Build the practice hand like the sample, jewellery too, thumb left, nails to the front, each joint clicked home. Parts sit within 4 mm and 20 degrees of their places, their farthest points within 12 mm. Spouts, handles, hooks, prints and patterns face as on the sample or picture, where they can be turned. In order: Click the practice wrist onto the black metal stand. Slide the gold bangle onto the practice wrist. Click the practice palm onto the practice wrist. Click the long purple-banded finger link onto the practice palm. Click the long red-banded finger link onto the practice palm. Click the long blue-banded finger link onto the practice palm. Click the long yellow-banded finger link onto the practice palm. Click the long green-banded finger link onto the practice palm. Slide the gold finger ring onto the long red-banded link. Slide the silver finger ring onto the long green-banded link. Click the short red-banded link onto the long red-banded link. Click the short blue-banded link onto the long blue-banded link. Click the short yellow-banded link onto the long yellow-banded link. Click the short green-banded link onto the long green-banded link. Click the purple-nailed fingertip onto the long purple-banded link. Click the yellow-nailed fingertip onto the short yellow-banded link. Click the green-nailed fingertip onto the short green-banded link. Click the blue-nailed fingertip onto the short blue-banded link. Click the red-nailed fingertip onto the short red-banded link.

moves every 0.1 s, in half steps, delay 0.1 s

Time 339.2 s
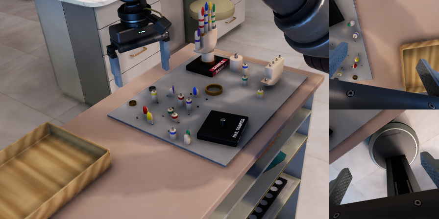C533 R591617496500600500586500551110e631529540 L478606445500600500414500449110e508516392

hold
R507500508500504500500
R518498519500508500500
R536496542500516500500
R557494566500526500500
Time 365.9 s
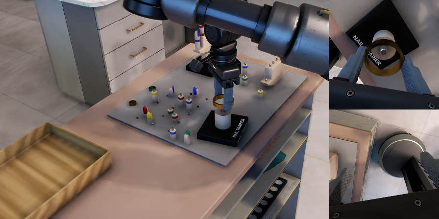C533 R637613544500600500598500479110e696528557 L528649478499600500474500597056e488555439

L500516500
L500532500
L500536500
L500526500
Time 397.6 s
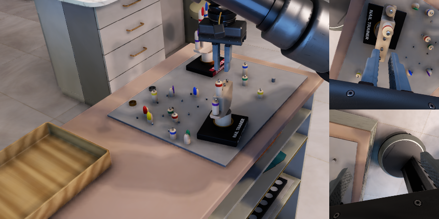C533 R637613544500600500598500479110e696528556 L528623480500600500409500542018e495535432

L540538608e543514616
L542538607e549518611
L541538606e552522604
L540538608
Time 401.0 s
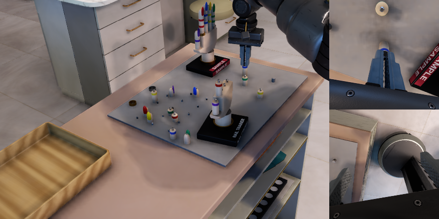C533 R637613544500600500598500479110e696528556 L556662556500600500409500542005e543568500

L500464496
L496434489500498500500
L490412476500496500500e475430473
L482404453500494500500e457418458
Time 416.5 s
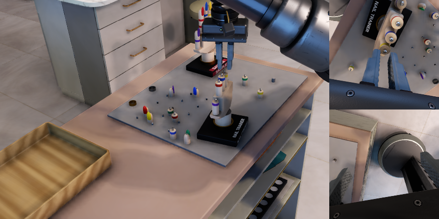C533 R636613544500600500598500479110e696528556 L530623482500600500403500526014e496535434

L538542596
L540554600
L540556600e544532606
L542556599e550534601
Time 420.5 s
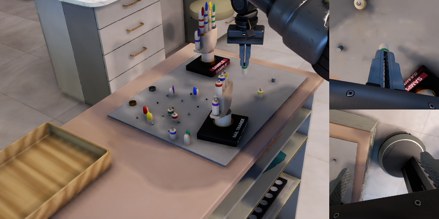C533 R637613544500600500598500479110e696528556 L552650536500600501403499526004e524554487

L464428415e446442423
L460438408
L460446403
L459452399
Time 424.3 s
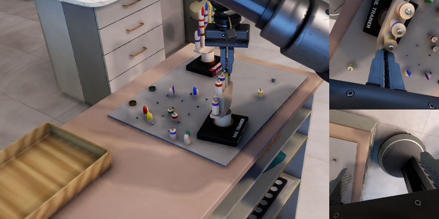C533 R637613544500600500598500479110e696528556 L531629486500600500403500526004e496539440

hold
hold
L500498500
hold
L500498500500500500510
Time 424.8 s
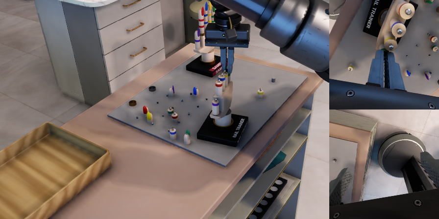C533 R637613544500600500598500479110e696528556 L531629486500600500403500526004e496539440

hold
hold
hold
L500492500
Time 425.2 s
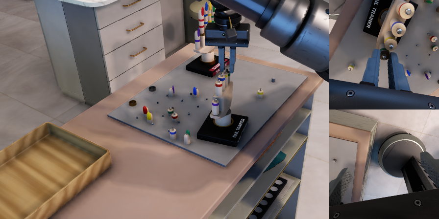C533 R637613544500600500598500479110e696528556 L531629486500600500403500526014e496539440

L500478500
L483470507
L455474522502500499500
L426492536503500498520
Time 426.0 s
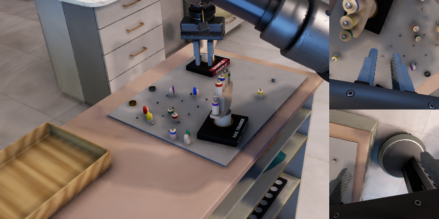C533 R636613544500600500598500479110e696528556 L514626494501600502403501526030e493541437

L396536552505500501500e495532526
L396536552505500501500e499530533
L392536554505500501500
L394538553505500501500
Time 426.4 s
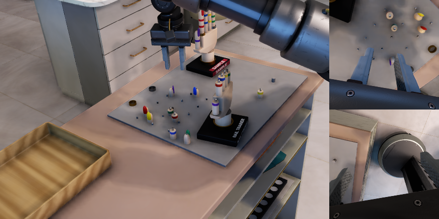C533 R637613544500600500598500479110e696528556 L493633505502600505403501526034e492547442

L395538554505500501500e507550556
L399544550504500500500e512562567
L404554549504500500500e520578581
L415570545504500500500
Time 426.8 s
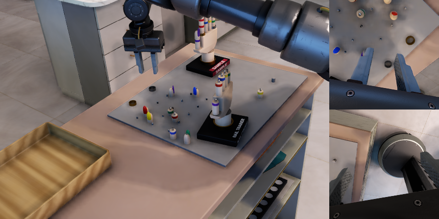C533 R637613544500600500598500479110e696528556 L473641515503600508403501526034e494556453

L433584537505500501500
L456580524e527588558
L478562513503500501500
L494538506503500501500
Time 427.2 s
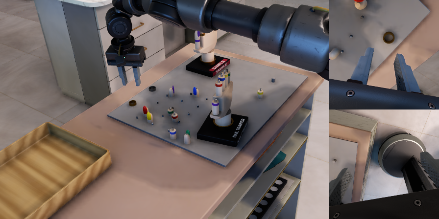C533 R637613544500600500598500479110e696528556 L459655522503599511403500526034e500573468

L499518503
hold
L500500500
hold
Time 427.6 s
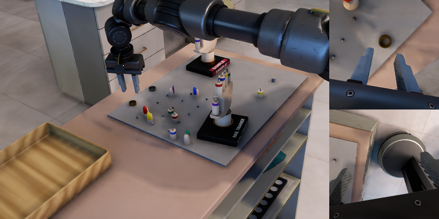C533 R637613544500600500598500479110e696528556 L458660522503599512403500526034e501578470

L500502500
L500510500
L500522500
L500542500
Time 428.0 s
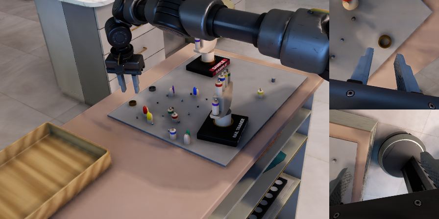C533 R637613544500600500598500479110e696528556 L458661522503599512403500526034e500579470

L499556498
L499552498
L497536499
L500516500
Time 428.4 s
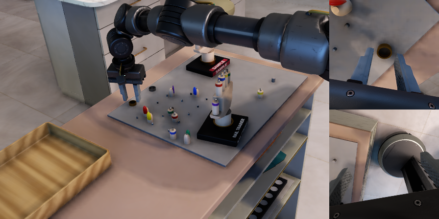C533 R637613544500600500598500479110e696528556 L458670522503599512403500526034e502585471

L502506499
hold
L500500500500500500466
hold
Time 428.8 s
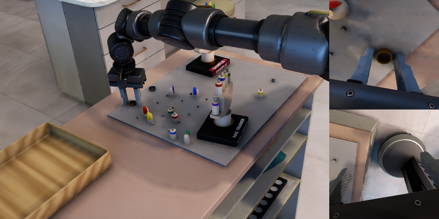C533 R637613544500600500598500479110e696528556 L458672522503599512403500526034e502587471

hold
hold
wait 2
L500484500
L502464499
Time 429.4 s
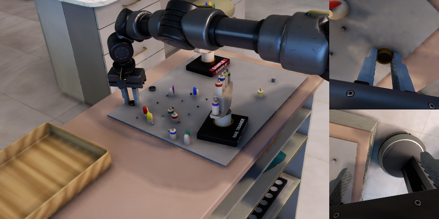C533 R637613544500600500598500479110e696528556 L458672522503599512403500526023e502587472

L504430495
L514408487500504500500
L531396475500506500500
L549398462499506498500e456408412
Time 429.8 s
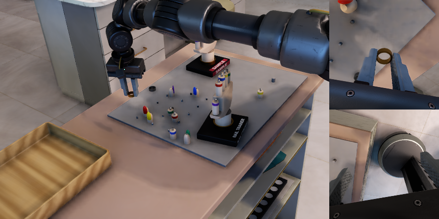C533 R637613544500600500598500479110e696528556 L459661522503599512404500527023e499578467

L563408449499506498500e457420400
L574420440499506498500e463434394
L583434435499506498500e472442396
L588444432499506498500e480450407
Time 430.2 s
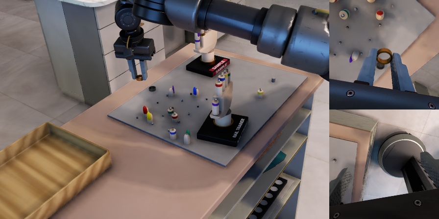C533 R637613544500600500598500479110e696528556 L470643513503599512405499531023e490562448

L592454428499506498500e486460418
L594460427499506498500e493460421
L594462427498506497500e498464429
L594464427498506497500e499472436
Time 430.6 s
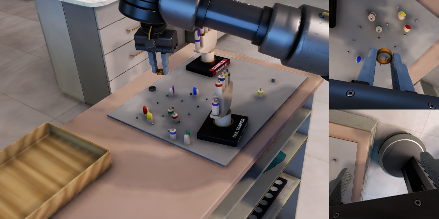C533 R637613544500600500598500479110e696528556 L487632499503599512406498535023e487553430

L594464427498506497500e504468440
L594462427499506498500e509462444
L592464428e511466452
L589466430496504498500
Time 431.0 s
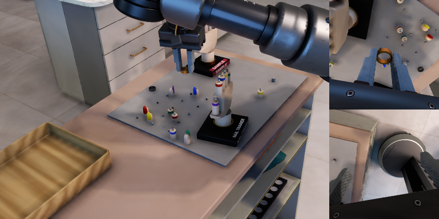C533 R637613544500600500598500479110e696528556 L505625485504599512408499539023e488546418

L576476439496504498500
L562486452498504497500
L544502468499504498500
L527510479
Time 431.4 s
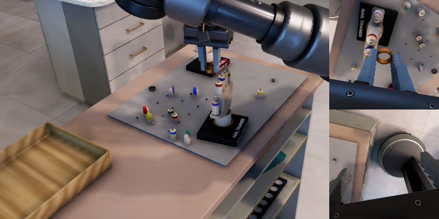C533 R637613544500600500598500479110e696528556 L520619473504599512409499541023e489542411

L515512489
hold
L502502499499500498500
hold
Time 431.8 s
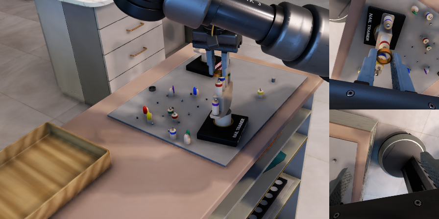C533 R637613544500600500598500479110e696528556 L524621470505599511409499542023e489543410

hold
L500512500
L501526502
L501528502
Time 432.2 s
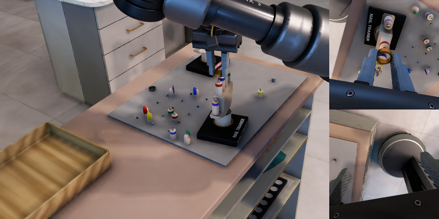C533 R637613544500600500598500479110e696528556 L524622470505599511409500542023e489543411

L500520500
L500514500
L502512499
L500508500
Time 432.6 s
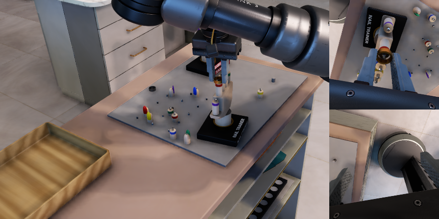C533 R637613544500600500598500479110e696528556 L524626470505599511409500542023e488546412

L500504500
hold
hold
hold
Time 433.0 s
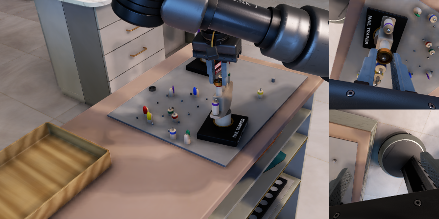C533 R637613544500600500598500479110e696528556 L524628470505599511409500542023e487546412

L500516500e500502507
L500534500e497508511
L500540500e494518513
L500534500
L500524500
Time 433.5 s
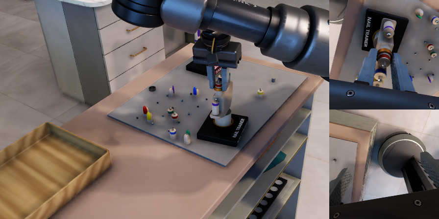C533 R637613544500600500598500479110e696528556 L524633470505599511409500542023e487548414

L502516499
hold
L500502500
hold
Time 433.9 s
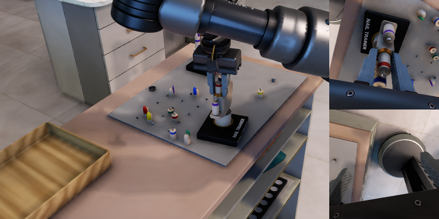C533 R637613544500600500598500479110e696528556 L524636470505599511409500542023e486550415

hold
L500502500500500500510
hold
hold
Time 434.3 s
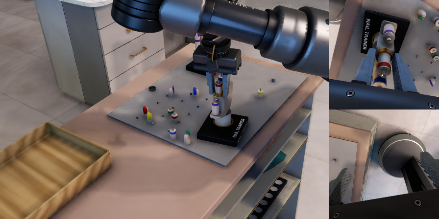C533 R637613544500600500598500479110e696528556 L524636470505599511409500542033e486550415

hold
L500490500
L500476500
L500450500
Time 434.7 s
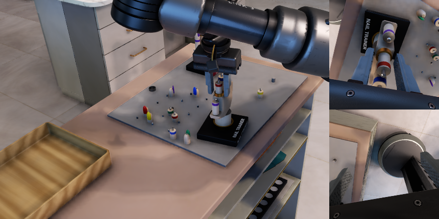C533 R637613544500600500598500479110e696528556 L524635470505599511409500542033e486550415

L500420500
L497410506500498500500e521450476
L490422515500494500500
L476458535500486500500
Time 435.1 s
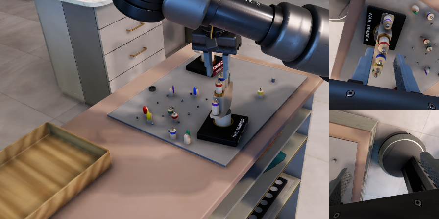C533 R637613544500600500598500479110e696528556 L523621471505599511409500542033e489543411

L458500562500476500500
L444532582498468501500
L436546593498466501500e499514577
L434550597500464500500e502516578
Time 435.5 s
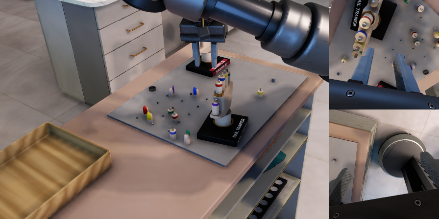C533 R637613544500600500598500479110e696528556 L515621483503599511403500526033e490542417

L435550594501464502500
L435548594501462502500
L435548594501464502500
L434550597503464501500
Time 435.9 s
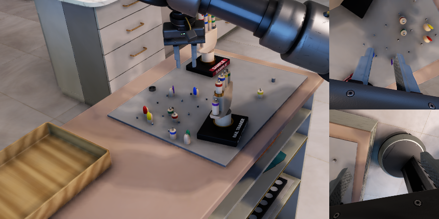C533 R637613544500600500598500479110e696528556 L502630502501599511400501501033e490545433

L436550596501464502500e521532587
L436548596501462502500e529532592
L435548594501462502500
L436548593501464502500
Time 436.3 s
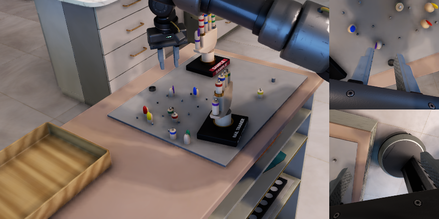C533 R637613544500600500598500479110e696528556 L490639520498599511403501477033e494552451

L437550590501464502500
L439554587502466503500
L447566573502468503500
L462570554501472502500
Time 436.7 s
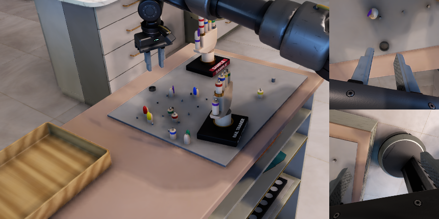C533 R637613544500600500598500479110e696528556 L478649537495599510411501455033e504564472

L478560534501478502500
L489540516501486502500
L495520503
L498506501501498502500
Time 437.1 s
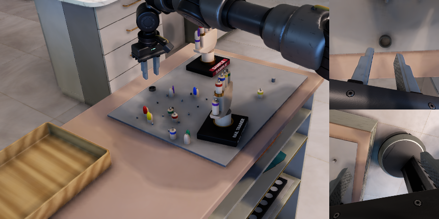C533 R637613544500600500598500479110e696528556 L474660543494599510418501443033e516579485

hold
hold
hold
hold
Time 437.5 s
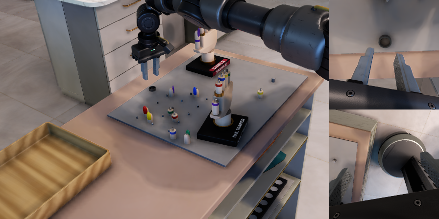C533 R637613544500600500598500479110e696528556 L474660543493599510418500443033e516580486

L499510498
L501524497
L502544499
L501554502
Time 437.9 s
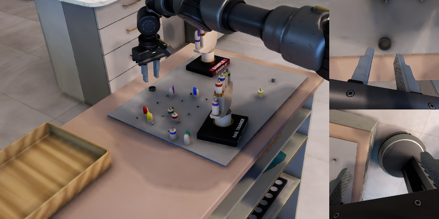C533 R637613544500600500598500479110e696528556 L474663543493599510418500443033e516582486

L501552502
L500536500
hold
L499504498
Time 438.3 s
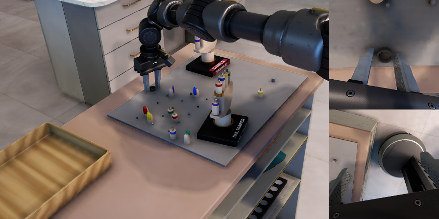C533 R637613544500600500598500479110e696528556 L474672543493599510418500443033e518589487

L500500500
L500500500500500500467
hold
L500500500
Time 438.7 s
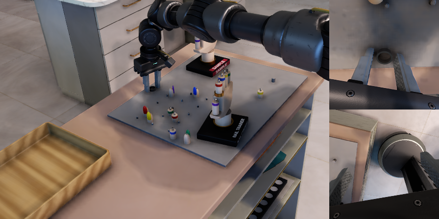C533 R637613544500600500598500479110e696528556 L474672543493599510418500443029e518590487

hold
hold
hold
L500486500500502500500
L502468499500506500500
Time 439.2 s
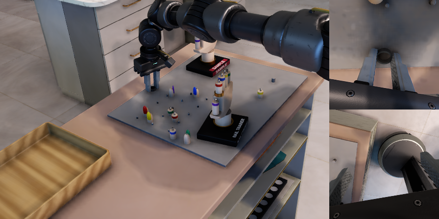C533 R637613544500600500598500479110e696528556 L474672543493599510418500443023e518590487

L507438491500514500500
L517416481500524500500
L530402468500532500500
L545402455499534498500
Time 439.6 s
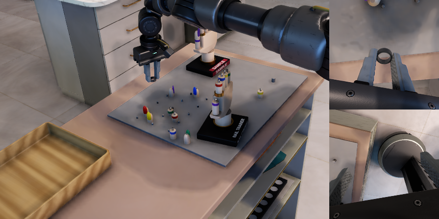C533 R637613544500600500598500479110e696528556 L476660541494599511412500453023e512579482

L557412443499536498500
L567424436499536498500e449420409
L574436429499536498500
L577446422499534498500
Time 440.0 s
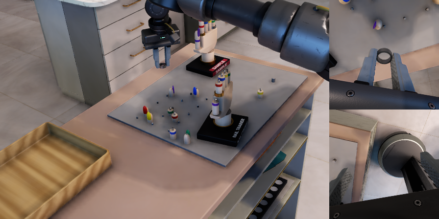C533 R637613544500600500598500479110e696528556 L487643531496599512403499475023e499562465

L578452420499534498500
L580458418499536498500
L580460418496536498500e489454437
L581462417496536498500e496448442
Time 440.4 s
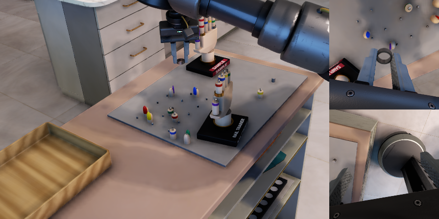C533 R637613544500600500598500479110e696528556 L502633515499599513400499499023e493553449

L582460419496534498500e498454445
L584462418499534498500e496466446
L577464422499534498500
L572468425497532499500
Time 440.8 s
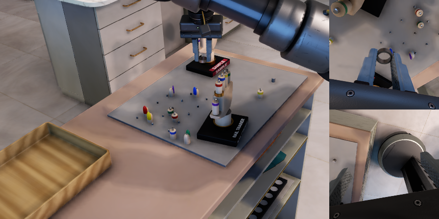C533 R637613544500600500598500479110e696528556 L518625500502599513403499523023e492544437

L562476436496526498500
L551488449496520498500
L535502465496516498500
L522510478497510499500
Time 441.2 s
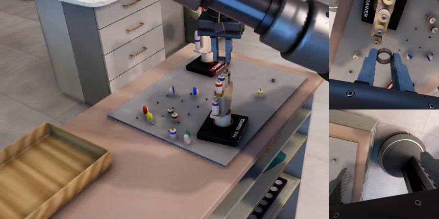C533 R637613544500600500598500479110e696528557 L529621488504599512408499539023e492541431

L510510489499506498500
hold
hold
hold
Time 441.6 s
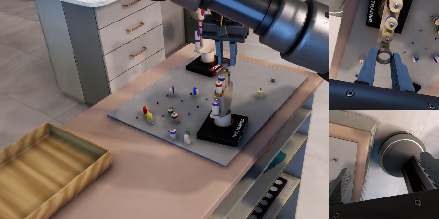C533 R637613544500600500598500479110e696528557 L531623486505599511410500543023e491541430

L502514499
L502526499
L500528500e498510508
L498520501
L500514500
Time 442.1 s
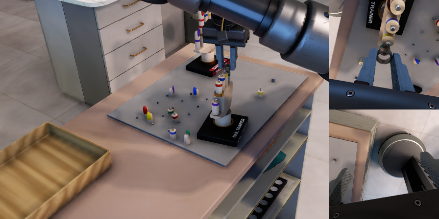C533 R637613544500600500598500479110e696528556 L531626486505599511410500543023e491543432

L502512499
hold
L500504500
hold
